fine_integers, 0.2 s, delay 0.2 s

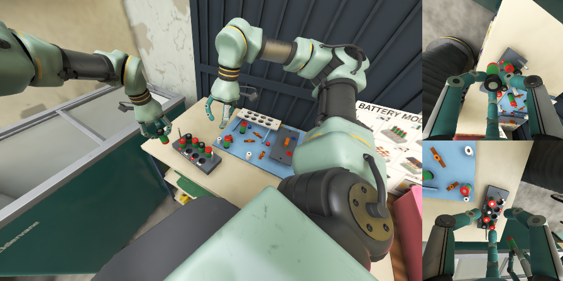R 392 -324 1064, 0 13 -99, 1 99 13, 47, tips 0 -32 147, 27 16 147, -27 16 147. L 523 -133 1012, 2 -11 -99, 96 -27 5, 25, tips 0 21 145, 17 -10 145, -18 -10 145. Base. Head -37 47. Camera 90 -52 1391, 54 -41 -73, -60 -80 0
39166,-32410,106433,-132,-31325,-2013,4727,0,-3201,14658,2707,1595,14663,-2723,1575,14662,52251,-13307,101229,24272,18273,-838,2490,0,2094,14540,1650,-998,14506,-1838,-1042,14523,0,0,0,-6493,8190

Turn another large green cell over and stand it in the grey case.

38942,-32893,106557,-130,-31428,-85,4756,0,-3216,14598,2732,1617,14672,-2716,1550,14631,52988,-13271,100943,24806,19268,-11,963,0,-67,13318,-980,573,12609,886,703,12717,-1,-1,-1,-6469,8181
